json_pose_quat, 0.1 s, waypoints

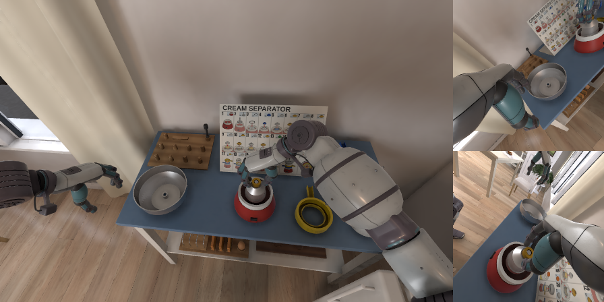R 546 -324 163, 1 3 -100, 22 98 3, 33, tips 21 32 153, 34 85 155, 9 86 155. L 520 169 220, 0 0 -100, -87 50 0, 76, tips 21 -9 153, 34 -106 154, 9 -106 154. Base. Camera 147 -222 810, 65 -1 -76, -8 -99 -6
{"right": {"position": [0.546, -0.324, 0.163], "rotation": [0.005, 0.109, 0.994, 0.016], "gripper": 0.033, "thumb": [0.021, 0.032, 0.153], "index": [0.034, 0.085, 0.155], "middle": [0.009, 0.086, 0.155]}, "left": {"position": [0.520, 0.169, 0.220], "rotation": [0.002, -0.502, 0.865, 0.001], "gripper": 0.076, "thumb": [0.021, -0.009, 0.153], "index": [0.034, -0.106, 0.154], "middle": [0.009, -0.106, 0.154]}, "base": [0.000, 0.000, 0.000]}

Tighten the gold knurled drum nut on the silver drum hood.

{"right": {"position": [0.546, -0.324, 0.165], "rotation": [-0.001, 0.041, 0.999, 0.019]}, "left": {"position": [0.521, 0.169, 0.220], "rotation": [0.003, -0.508, 0.861, 0.000], "gripper": 0.077}}
